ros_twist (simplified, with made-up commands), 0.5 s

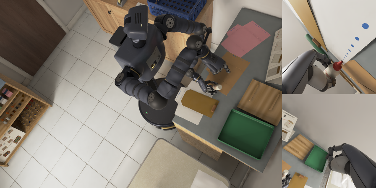R 508 36 1351, 0 0 -100, 100 0 0, 0, tips 33 78 95, 28 107 124, 6 40 64, -10 38 58, -22 37 54. L 477 138 846, 84 50 -23, -41 85 33, 33, tips 13 -20 124, 23 -67 126, 7 -69 126, -10 -43 56, -22 -42 51. Base. Camera 717 -478 2454, -40 18 -90, 81 53 -25

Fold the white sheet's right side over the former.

right_twist: {linear: {x: 0.000, y: 0.000, z: 0.000}, angular: {x: 0.00, y: 0.00, z: 0.00}}
right_gripper: {position: 0.000}
right_thumb: {thumb_x: 0.000, thumb_y: 0.000, thumb_z: 0.000}
right_index: {index_x: 0.000, index_y: 0.000, index_z: 0.000}
right_middle: {middle_x: 0.000, middle_y: 0.000, middle_z: 0.000}
right_ring: {ring_x: 0.000, ring_y: 0.000, ring_z: 0.000}
right_little: {little_x: 0.000, little_y: 0.000, little_z: 0.000}
left_twist: {linear: {x: -0.058, y: -0.003, z: -0.001}, angular: {x: 0.00, y: 0.00, z: 0.00}}
left_gripper: {position: 0.018}
left_thumb: {thumb_x: 0.003, thumb_y: 0.000, thumb_z: 0.001}
left_index: {index_x: 0.000, index_y: 0.000, index_z: 0.000}
left_middle: {middle_x: -0.001, middle_y: 0.003, middle_z: -0.002}
left_ring: {ring_x: 0.000, ring_y: 0.000, ring_z: 0.000}
left_little: {little_x: 0.000, little_y: 0.000, little_z: 0.000}
cmd_vel: {linear: {x: 0.000, y: 0.000}, angular: {z: 0.000}}
